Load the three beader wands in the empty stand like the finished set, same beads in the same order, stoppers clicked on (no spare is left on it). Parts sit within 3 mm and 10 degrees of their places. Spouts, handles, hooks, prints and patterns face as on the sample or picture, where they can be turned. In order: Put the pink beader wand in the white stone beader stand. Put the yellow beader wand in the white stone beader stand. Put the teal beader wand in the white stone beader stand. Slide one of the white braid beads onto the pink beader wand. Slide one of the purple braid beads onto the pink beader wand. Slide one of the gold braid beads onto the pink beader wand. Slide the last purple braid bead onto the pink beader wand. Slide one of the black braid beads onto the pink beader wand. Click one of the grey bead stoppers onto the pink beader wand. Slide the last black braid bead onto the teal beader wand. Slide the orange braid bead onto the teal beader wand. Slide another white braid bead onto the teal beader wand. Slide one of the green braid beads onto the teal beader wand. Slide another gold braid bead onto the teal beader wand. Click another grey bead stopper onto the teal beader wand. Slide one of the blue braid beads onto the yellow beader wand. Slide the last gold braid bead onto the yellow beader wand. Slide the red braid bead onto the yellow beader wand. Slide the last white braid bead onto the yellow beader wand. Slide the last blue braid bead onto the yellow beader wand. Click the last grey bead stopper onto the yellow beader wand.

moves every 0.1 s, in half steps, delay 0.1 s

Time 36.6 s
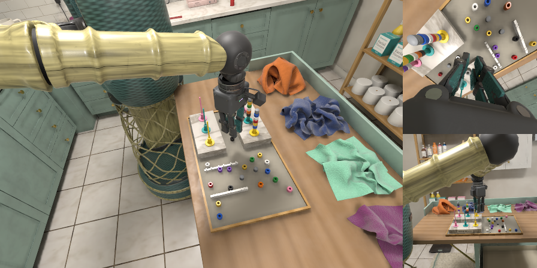C548 R509608355501600500432501427014e402520310

R450452568501514503500e477458514
R448460571502514501500
R446466575502514501500
R445472572502514501500
R453486563502514501500
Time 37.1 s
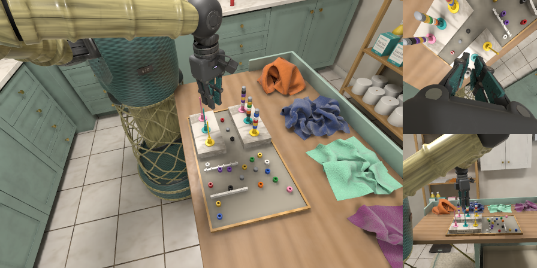C548 R495596374501600499423500436014e395508314

R464500550502510501500e497486508
R480514528
R495520508
R502516501
R502506501
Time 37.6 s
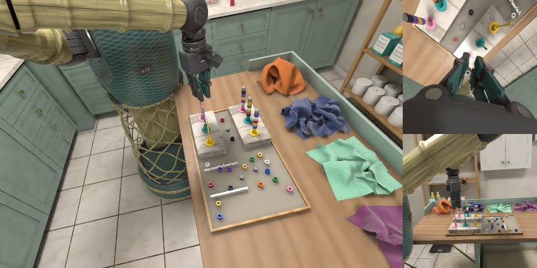C548 R489598383500600500419500441014e394504316

hold
hold
R500510500
R500526500
R500546500
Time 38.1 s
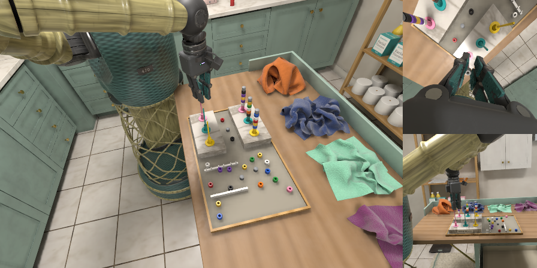C548 R489600383501600500419501441014e395505316

R500562500
R500568500
R500566500e524534489
R502546501e518528490
R500526500500502500510
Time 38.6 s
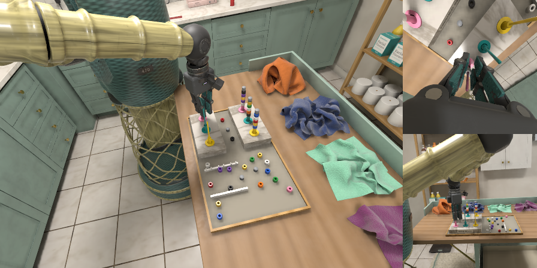C548 R489616383500600500419500441014e400512313

R500510500500502500507
hold
hold
hold
hold
R499476502
